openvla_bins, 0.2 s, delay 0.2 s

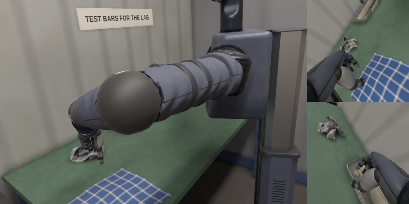R -80 38 1168, 9 95 31, -99 6 10, 20, tips 15 22 124, 16 71 125, 6 43 74, -10 40 66, -21 39 59. L -179 185 750, 14 95 28, 29 23 -93, 20, tips 15 -22 125, 15 -71 125, 6 -44 74, -10 -40 66, -22 -39 59. Base. Camera 530, -9 -95 -31

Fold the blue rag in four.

123 139 103 126 111 122 52 128 128 128 128 128 128 128 128 128 128 128 128 128 128 128 129 131 119 130 136 132 54 128 128 128 128 128 128 128 128 128 128 128 128 128 128 128 128 128 128
